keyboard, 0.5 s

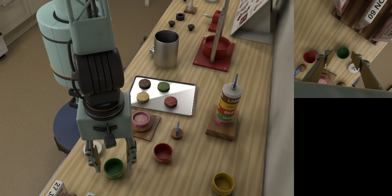R -91 682 418, 0 100 1, -100 0 -8, 76. Camera 734, 0 71 70, 100 -1 0

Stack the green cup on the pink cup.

> f9 x9
